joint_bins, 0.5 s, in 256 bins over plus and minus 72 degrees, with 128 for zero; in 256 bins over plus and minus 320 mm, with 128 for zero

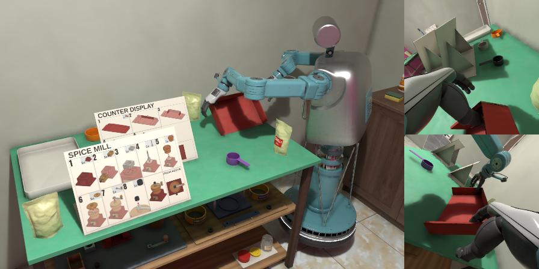R joints 92 17 -86 128 40 -77 66, 406 76 128, 13 11 -99, 68 71 17, 66, tips 15 5 124, 20 84 125, 4 88 125. L joints 111 52 -104 100 59 -94 133, 589 366 118, 23 -9 -97, -16 -99 5, 63, tips 15 -2 124, 21 -80 125, 4 -80 126. Torso joints 206. Base. Camera -243 1838 936, 44 -75 -49, -86 -52 2

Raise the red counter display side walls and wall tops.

126 134 124 118 137 146 106 138 128 128 128 128 130 128 128 128 128 121 120 125 114 127 139 106 127 128 129 128 128 128 128 128 128 128 128 128 128 128
